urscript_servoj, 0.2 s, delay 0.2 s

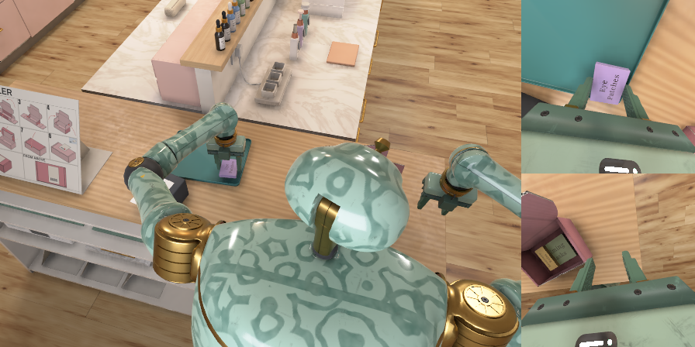R joints 84 58 -74 120 112 -106 93, 462 -242 161, 17 8 -98, 1 -100 -8, 50. L joints 68 47 -63 78 103 -106 70, 552 350 41, 1 0 -100, 17 -99 0, 54. Torso joints 298. Base. Camera -229 -1 1007, 61 19 -76, 28 -96 -2
servoj([1.4605, 1.0204, -1.2920, 2.0967, 1.9546, -1.8512, 1.6262]) # right
rq_move(140) # right
servoj([1.1799, 0.8262, -1.1059, 1.3667, 1.7963, -1.8585, 1.2165]) # left
rq_move(131) # left
set_torso([0.298])
set_base([0.000, 0.000, 0.0000])

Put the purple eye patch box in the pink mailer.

servoj([1.4602, 1.0211, -1.2922, 2.0975, 1.9540, -1.8510, 1.6265]) # right
servoj([1.2563, 0.9172, -1.1692, 1.7062, 1.9479, -1.9908, 1.5640]) # left
rq_move(145) # left
set_base([0.000, 0.000, -0.0001])
